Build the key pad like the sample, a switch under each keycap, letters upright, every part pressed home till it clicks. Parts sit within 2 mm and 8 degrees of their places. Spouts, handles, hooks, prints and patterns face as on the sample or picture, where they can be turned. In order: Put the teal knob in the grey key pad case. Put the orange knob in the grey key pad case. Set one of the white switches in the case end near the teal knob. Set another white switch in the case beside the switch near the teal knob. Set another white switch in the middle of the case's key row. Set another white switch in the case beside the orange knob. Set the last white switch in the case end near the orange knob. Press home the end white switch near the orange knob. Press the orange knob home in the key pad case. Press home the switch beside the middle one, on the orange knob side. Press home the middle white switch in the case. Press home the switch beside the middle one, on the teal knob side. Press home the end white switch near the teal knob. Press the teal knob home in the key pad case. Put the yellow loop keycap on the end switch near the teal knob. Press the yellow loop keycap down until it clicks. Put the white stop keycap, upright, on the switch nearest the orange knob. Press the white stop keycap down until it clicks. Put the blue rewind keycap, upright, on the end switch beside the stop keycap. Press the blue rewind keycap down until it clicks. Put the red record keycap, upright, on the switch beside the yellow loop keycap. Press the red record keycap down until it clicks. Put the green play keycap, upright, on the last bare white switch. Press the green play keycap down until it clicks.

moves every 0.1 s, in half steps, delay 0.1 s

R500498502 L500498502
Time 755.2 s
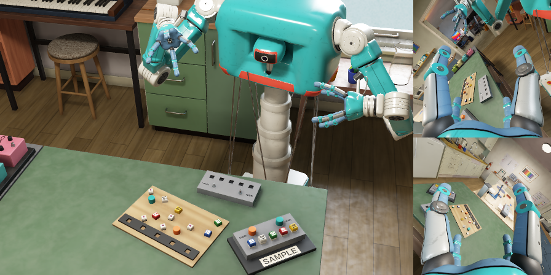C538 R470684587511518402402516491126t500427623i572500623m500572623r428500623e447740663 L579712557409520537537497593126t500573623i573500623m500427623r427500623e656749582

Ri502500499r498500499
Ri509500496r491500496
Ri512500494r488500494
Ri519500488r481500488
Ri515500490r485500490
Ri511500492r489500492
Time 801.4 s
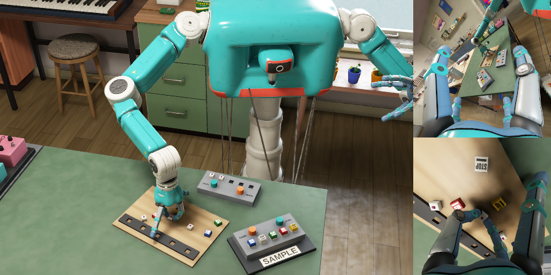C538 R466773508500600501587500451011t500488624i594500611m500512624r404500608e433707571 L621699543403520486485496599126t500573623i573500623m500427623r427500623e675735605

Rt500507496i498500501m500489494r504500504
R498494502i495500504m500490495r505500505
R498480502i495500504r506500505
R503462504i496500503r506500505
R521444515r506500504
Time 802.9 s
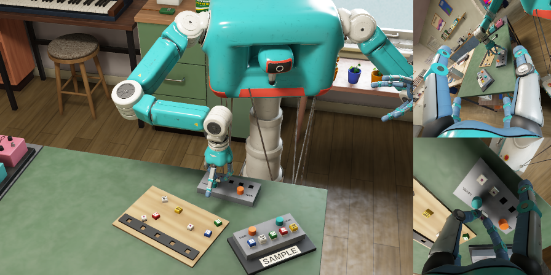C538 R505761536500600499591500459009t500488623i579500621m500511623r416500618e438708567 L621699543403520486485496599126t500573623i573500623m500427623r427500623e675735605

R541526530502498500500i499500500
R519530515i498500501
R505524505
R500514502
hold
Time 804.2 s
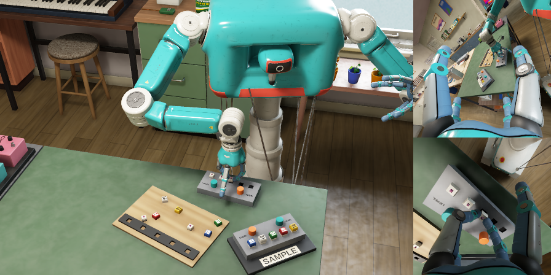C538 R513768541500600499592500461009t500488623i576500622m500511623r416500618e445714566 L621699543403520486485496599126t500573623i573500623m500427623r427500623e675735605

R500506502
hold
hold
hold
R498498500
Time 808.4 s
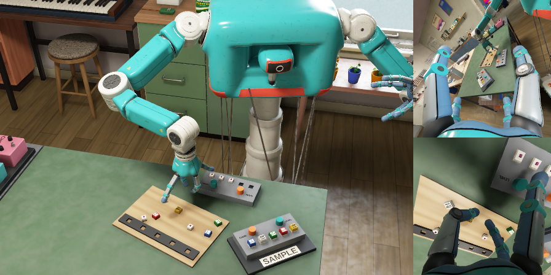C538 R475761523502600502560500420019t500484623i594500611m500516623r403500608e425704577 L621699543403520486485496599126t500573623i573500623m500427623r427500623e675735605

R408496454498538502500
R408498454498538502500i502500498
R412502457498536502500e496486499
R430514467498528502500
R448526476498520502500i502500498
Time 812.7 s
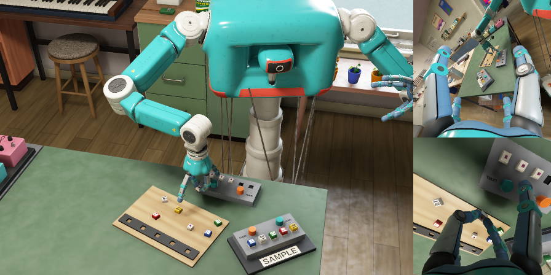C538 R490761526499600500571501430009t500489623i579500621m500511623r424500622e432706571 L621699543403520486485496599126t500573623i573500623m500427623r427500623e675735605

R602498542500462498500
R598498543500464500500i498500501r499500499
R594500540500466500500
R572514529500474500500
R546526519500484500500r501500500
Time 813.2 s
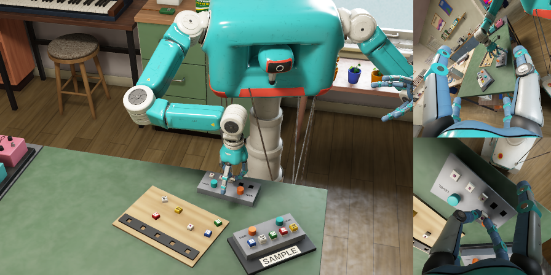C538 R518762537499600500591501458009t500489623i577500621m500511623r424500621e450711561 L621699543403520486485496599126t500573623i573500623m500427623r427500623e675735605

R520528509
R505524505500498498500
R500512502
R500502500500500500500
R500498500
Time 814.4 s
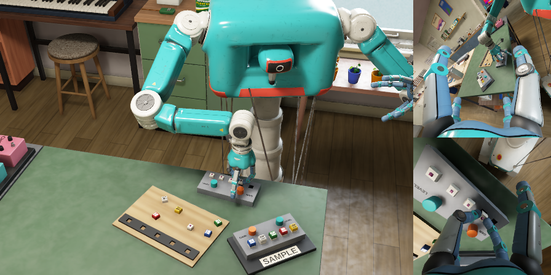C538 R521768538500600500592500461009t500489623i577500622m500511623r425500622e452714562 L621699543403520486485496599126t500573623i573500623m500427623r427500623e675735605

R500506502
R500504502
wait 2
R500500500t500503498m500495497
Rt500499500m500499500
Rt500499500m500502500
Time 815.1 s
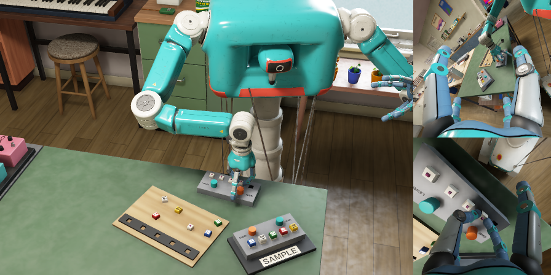C538 R521769538500600500592500461011t500488623i577500622m500512624r425500622e452715562 L621699543403520486485496599126t500573623i573500623m500427623r427500623e675735605

R498496502t500498500m500503500
R498482502t500496500m500504500
R498466500
R490458489500502500500t500498500i505500498r495500498
R476458478i511500494r489500494
R456474456500506500500i510500494r488500494
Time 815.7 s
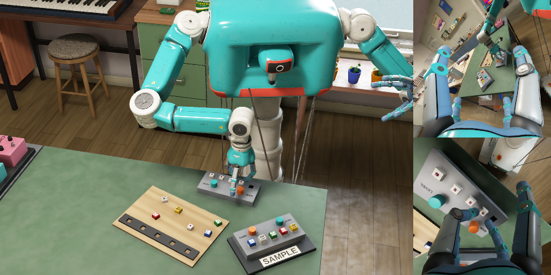C538 R519763537500600500592500460018t500484623i580500620m500516624r423500621e450711561 L621699543403520486485496599126t500573623i573500623m500427623r427500623e675735605

R437490435500510500500i507500495r489500493
R425496427500510500500i509500493r489500492
R423496423500510500500r495500496
R423496423500512500500i507500494
R422498421498512500500i503500497r497500497
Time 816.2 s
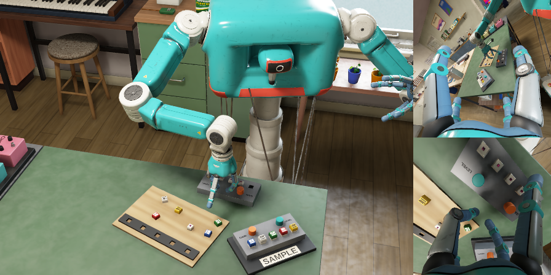C538 R503761521500600501589500454018t500484623i592500613m500516624r409500613e444707563 L621699543403520486485496599126t500573623i573500623m500427623r427500623e675735605

R423498423498512500500i503500497r497500497
R425500427498510500500i502500498r497500497
R438512439500508500500i504500496
R454526453500506500500i502500498
R475528474498504500500i504500496
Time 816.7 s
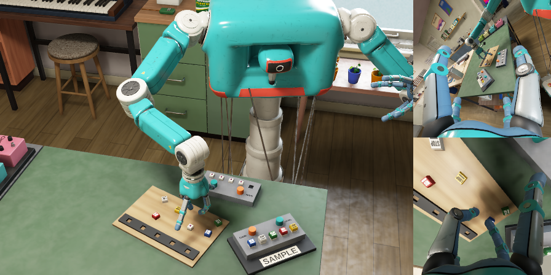C538 R484762501500600501584500445018t500484623i592500612m500516624r409500613e444703561 L621699543403520486485496599126t500573623i573500623m500427623r427500623e675735605

R492522491
R498512502
hold
R500498502
hold
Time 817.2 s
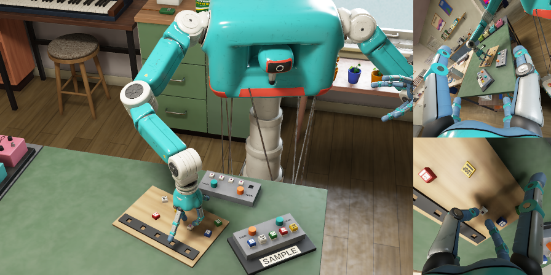C538 R480768498500600500583500444018t500484623i592500612m500516624r409500613e446705561 L621699543403520486485496599126t500573623i573500623m500427623r427500623e675735605

Rt500497500m500503500
hold
R502498500
R504506499
R502514502
R500522502
R498522502
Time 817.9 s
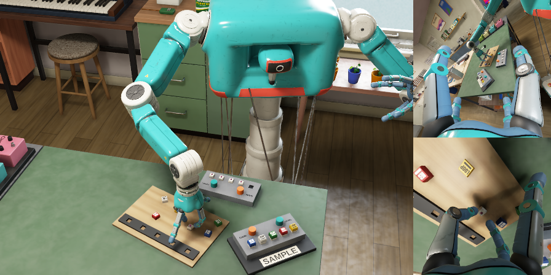C538 R481769498500600500583500444024t500481623i592500612m500519624r409500613e447706561 L621699543403520486485496599126t500573623i573500623m500427623r427500623e675735605

R500514502
hold
hold
hold
Rt500505500m500494500r495500495
hold
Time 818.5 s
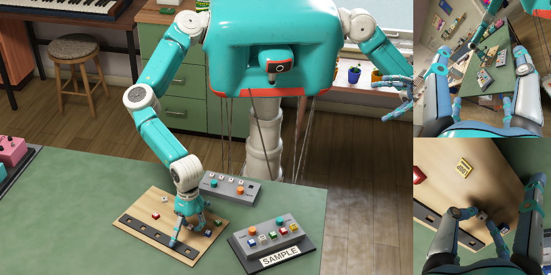C538 R481773498500600500583500444024t500481623i592500612m500519624r409500613e447708561 L621699543403520486485496599126t500573623i573500623m500427623r427500623e675735605

Rt500505500m500494499
Rt500505500m500493499
Rt500505500m500494500
Rt500502500m500498500
Rt500504497i503500497m500494496r497500497
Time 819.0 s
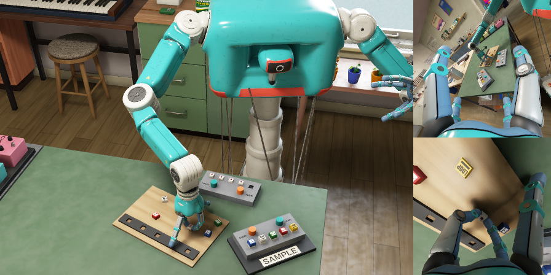C538 R481773498500600500583500444011t500488624i592500612m500512624r408500612e447708561 L621699543403520486485496599126t500573623i573500623m500427623r427500623e675735605

Rt500507495i501500500m500489493r499500499
R498490502i497500502r503500502
R500476502t500508497i495500503r504500503
R507456505t500507497i495500504r504500503
R519440515500498502500i494500504e486474498
R538442532500496502500i494500504r501500500e486476498
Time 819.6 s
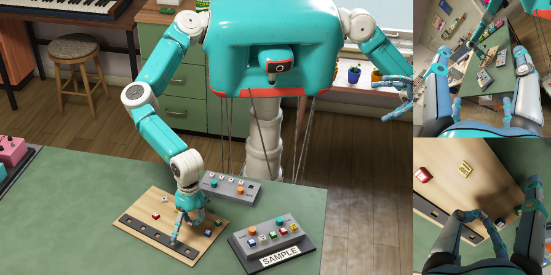C538 R482767498500600500583500444009t500488623i588500615m500511623r415500617e446706561 L621699543403520486485496599126t500573623i573500623m500427623r427500623e675735605

R559464549500492500500e492492501
R573486561502490500500i495500503e500506502
R579496564502490500500
R582498566500490500500
R579498564500492500500
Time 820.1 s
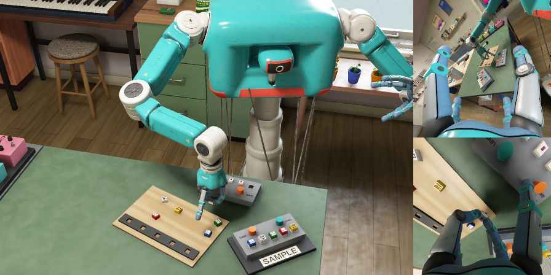C538 R499761512499600500587501450009t500488623i581500620m500511623r419500620e445704561 L621699543403520486485496599126t500573623i573500623m500427623r427500623e675736605

R579498564500492500500
R582498566500490500500
R579498564502490498500
R575500561502490500500
R561510549500492500500
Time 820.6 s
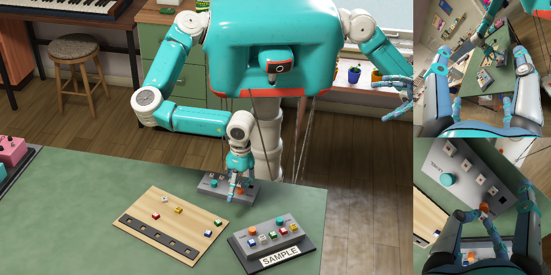C538 R522761531499600500591501459009t500488623i580500620m500511623r419500620e455710558 L621699543403520486485496599126t500573623i573500623m500427623r427500623e675736604

R540524532
R519530517
R507524505
R502516502500498500500
hold
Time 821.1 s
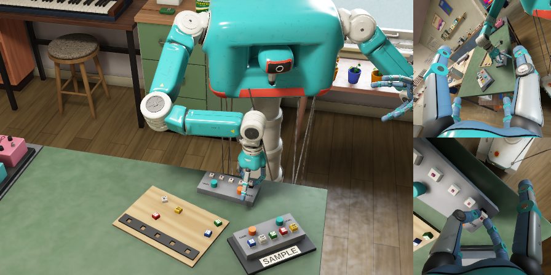C538 R528767535499600500592501461009t500488623i580500620m500511623r419500620e460714559 L621699543403520486485496599126t500573623i573500623m500427623r427500623e675736605

hold
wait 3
R500498502
R500500502
hold
R500502502
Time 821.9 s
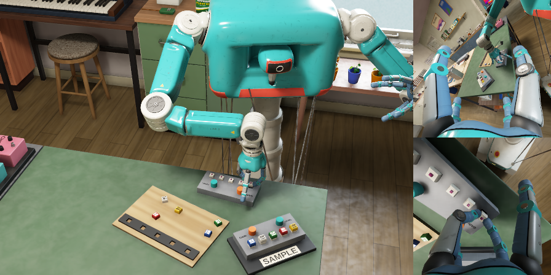C538 R528768535499600500592501461009t500488623i580500620m500511623r419500620e460714559 L621699543403520486485496599126t500573623i573500623m500427623r427500623e675736605

R500504502
R500506502
R500504500
hold
hold
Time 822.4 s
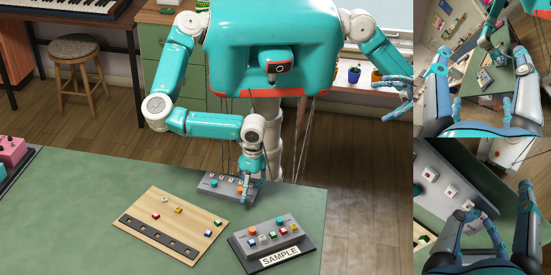C538 R528769535499600500592501461009t500488623i580500620m500511623r419500620e460715559 L621699543403520486485496599126t500573623i573500623m500427623r427500623e675736605

Rt500506497i499500500m500493497r497500498
R500500502t500502499m500498499r499500499
Rt500499500i501500500m500501500r499500500
R500496502t500498500i501500500m500502500
R500488500t500497500m500503500
R498480500t500497500
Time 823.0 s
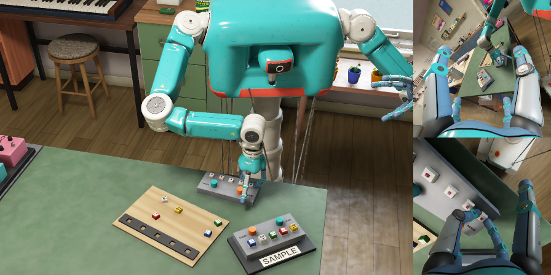C538 R528769535499600500592501461012t500487623i581500620m500513623r420500621e460715559 L621699543403520486485496599126t500573623i573500623m500427623r427500623e675736605

R498478502i505500497m500503500r495500497
R500482502i511500493r491500494
Ri511500493r493500495
R500494502r491500493
R500496502i504500497r492500494
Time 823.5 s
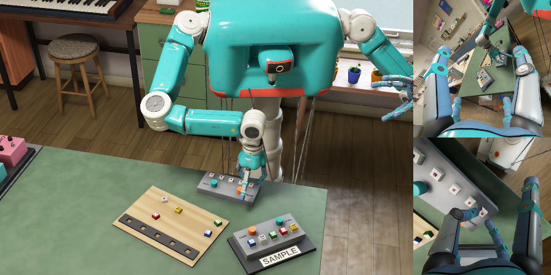C538 R528766535499600500592501461018t500484623i588500615m500516623r413500616e460713558 L621699543403520486485496599126t500573623i573500623m500427623r427500623e675736605

Ri503500497r493500494
Rt500505500i506500494m500496500
Rm500495500
Rt500506500m500495500
Rt500506500m500494500
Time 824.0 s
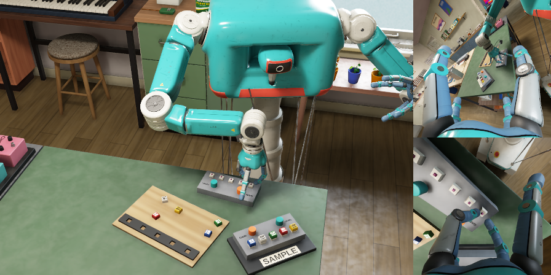C538 R528765535499600500592501461013t500488623i591500613m500514623r406500611e460713558 L621699543403520486485496599126t500573623i573500623m500427623r427500623e675736605

Rt500505500m500494500
Rt500506500m500494500
Rt500505500m500494500
R500502500500502498500t500505497i504500497m500492496
R500506500t500516489i502500498m500476483r500500499
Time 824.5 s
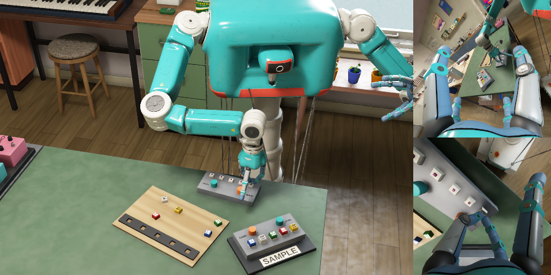C538 R528765535499600500592501461000t500495624i592500612m500507624r406500611e460713558 L621699543403520486485496599126t500573623i573500623m500427623r427500623e675736605

R498512500t500519487i497500502m500472479r504500503
R498516502t500514492i495500504m500480487r508500506
R499518504t500505497i495500504m500491495r509500506
R499522504i495500504r501500501
R499526504i497500502r495500496
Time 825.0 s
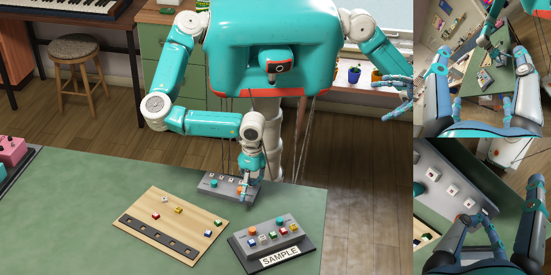C538 R528768535501600499592499460000t500497623i589500614m500505623r418500619e459714559 L621699543403520486485497599126t500573623i573500623m500427623r427500623e675735605

R497528505t500505498i500500499r491500494
Rt500505498i503500498r492500494
Ri503500498r493500495
Rr495500496
R499526504i501500499
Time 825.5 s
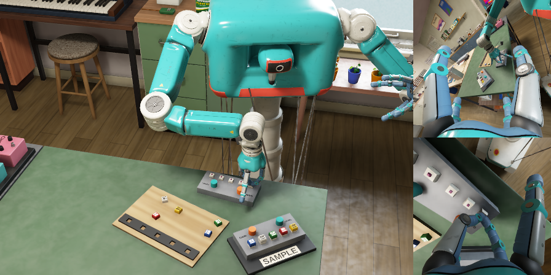C538 R528768535501600499592499460000t500497622i590500614m500505622r411500614e459715559 L621699544403520486485497599126t500573623i573500623m500427623r427500623e675736605

R499524504
R498508502
R500490500
R500480500
R498474498m500490495
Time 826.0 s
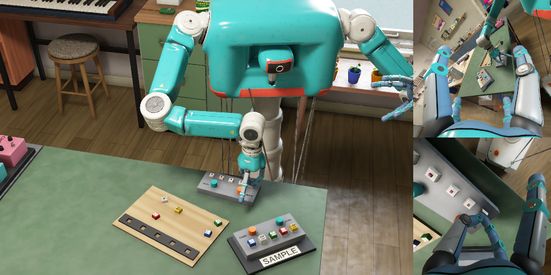C538 R528767535500600500592500460000t500498622i591500613m500505623r407500612e459714559 L621699543403520486485496599126t500573623i573500623m500427623r427500623e675736605

R484478490t500507496m500489494
R470486478t500508496i499500500m500487493r501500501
R459494472t500509495i499500501m500485491
R459498474t500510494i499500501m500484490
R475500484t500511493i499500501m500483489
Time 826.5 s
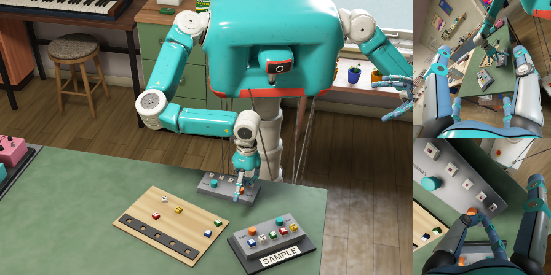C538 R523764531500600500592500460000t500497623i590500613m500505624r408500612e455711559 L621699543403520486485496599126t500573623i573500623m500427623r427500623e675736604

R491502493t500509495i495500503m500486492r503500502
R498508500t500503498i495500504m500494497r504500503
R498514502t500502498i496500503r502500502
R499518504i498500501m500495497r502500501
R499522504t500515490i502500498m500479485r500500499
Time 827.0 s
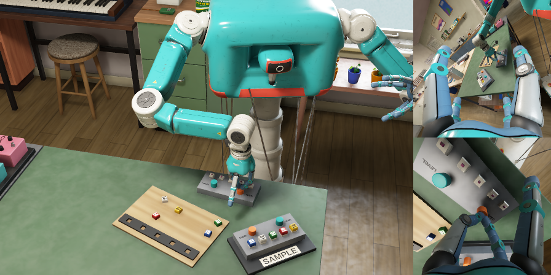C538 R519765528500600500592499460000t500496623i586500617m500505623r411500615e453711560 L621699543403520486485496599126t500573623i573500623m500427623r427500623e675735605

R499526504t500516490i502500498m500478484r498500499
R497528505t500516489i501500500m500477483
Rt500516489i499500501m500476482
Rt500517489i498500501m500474481r499500499
Rt500518488i501500499m500473480r501500500
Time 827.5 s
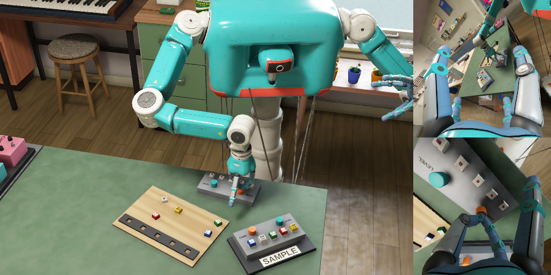C538 R520765528501600499592499460000t500498621i587500616m500505622r410500614e454712560 L621699544403520486485497599126t500573623i573500623m500427623r427500623e675736605

Rt500519487i499500500m500472479r502500501
R495522505i498500501m500471478r504500502
R496508503t500520486m500470477r505500503
R500494502t500521485i498500501m500469475
R502492512t500522483i498500501m500468473r503500502
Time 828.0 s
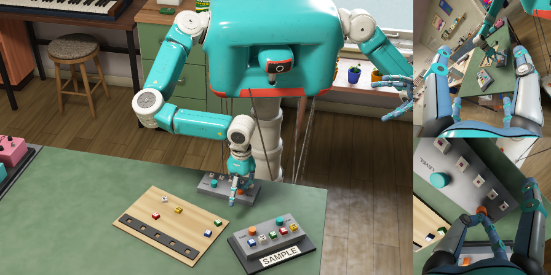C538 R520765528500600500592500460000t500498622i584500617m500505623r416500617e454711560 L621699543403520486485496599126t500573623i573500623m500427623r427500623e675736604

R504492526m500467471r502500502
R503498544t500523482i499500501m500466470r502500501
R502502550t500523481i499500501m500465468r502500501
R502508538t500524480i498500501m500465467r502500501e491504508
R501510520t500525479i498500501m500464465r501500501
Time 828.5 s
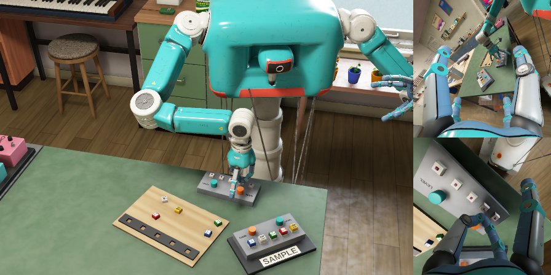C538 R520765537500600500592500460000t500498622i582500619m500505623r418500619e452713561 L621699543403520486485496599126t500573623i573500623m500427623r427500623e675736604

R501514506t500525478i498500501m500463464r502500501
R501518504t500520484i494500503m500469473r506500503
R500518502t500514490m500477483r506500503
R500522502t500509494m500482488r504500502
R499526504t500505497i504500498m500488493r497500498
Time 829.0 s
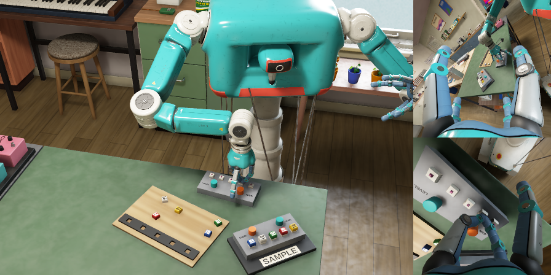C538 R521768538500600499592499460000t500499621i576500621m500506623r423500622e451714562 L621699544403520486485497599126t500573623i573500623m500427623r427500623e675735605

R499528504t500503499i509500495m500490495r491500495
Ri511500494r489500494
Rt500505499i509500494m500489495r490500494
Ri507500496
Rr496500497
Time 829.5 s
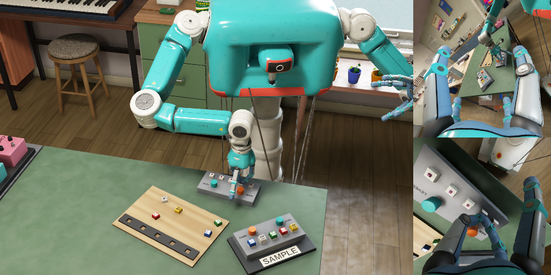C538 R521768538501600499592499460000t500498622i587500616m500506623r413500616e451714562 L621699544403520486485497599126t500573623i573500623m500427623r427500623e675735605

R499524504i503500498r497500498
R500508502i502500498
R500490500t500505497i502500498
R502482500
R500482500
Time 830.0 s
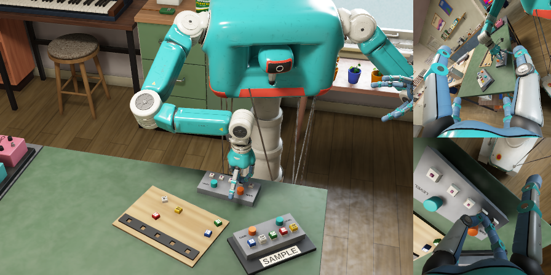C538 R521767538500600500592500460000t500498623i589500614m500505623r409500613e452714562 L621699543403520486485496599126t500573623i573500623m500427623r427500623e675735605

R495488505t500507496m500488494
R487494506t500508495m500487492r501500500
R470496513t500509494i503500497m500485491r501500501
R458496519r501500501
R468498517t500511493m500483489r501500501
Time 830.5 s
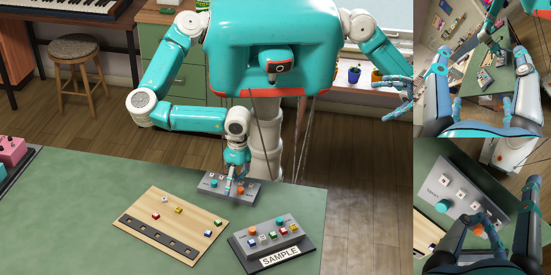C538 R516765540500600500592500460000t500497623i589500615m500505624r409500613e448712563 L621699543403520486485496599126t500573623i573500623m500427623r427500623e675735605

R485502508t500509495i501500500m500486492r503500502
R496504503t500503498i499500500m500494496r504500503
R500508502i500500499m500495497r503500502
R500514502t500503498i499500500
R500518502t500503498i498500501r500500499
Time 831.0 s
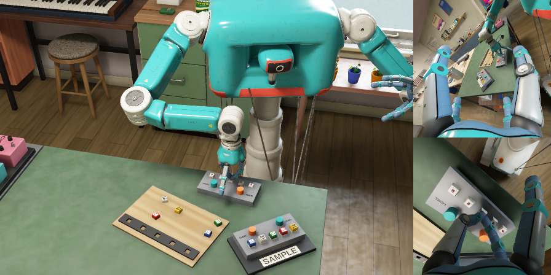C538 R513767542500600500592500460000t500496623i587500615m500506624r413500616e444713565 L621699543403520486485496599126t500573623i573500623m500427623r427500623e675735605

R500518502t500502498m500496497r500500499
R499522504t500504497i501500500m500492495r498500499
R499524504t500505498i503500498m500492496r497500498
R497526505i503500498r497500498
R497526505i502500498r498500498
